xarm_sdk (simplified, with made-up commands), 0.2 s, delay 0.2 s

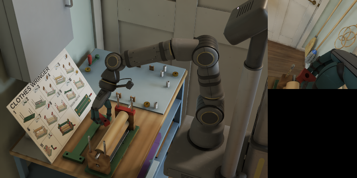R 398 215 242, -21 11 -97, 47 88 0, 17, tips 13 23 104, 18 53 105, 4 53 106. Base. Camera -86 1102 1249, 29 -70 -65, -93 -38 -1
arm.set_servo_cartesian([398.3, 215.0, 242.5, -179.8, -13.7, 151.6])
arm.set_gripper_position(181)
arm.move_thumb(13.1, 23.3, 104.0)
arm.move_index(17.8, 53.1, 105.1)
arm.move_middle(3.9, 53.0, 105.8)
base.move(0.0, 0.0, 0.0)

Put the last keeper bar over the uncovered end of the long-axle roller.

arm.set_servo_cartesian([386.3, 264.6, 225.4, -180.2, -14.0, 176.9])
arm.set_gripper_position(26)
arm.move_thumb(13.6, 35.7, 100.3)
arm.move_index(17.4, 46.0, 103.0)
arm.move_middle(3.4, 47.9, 103.5)
base.move(0.0, 0.1, 0.0)
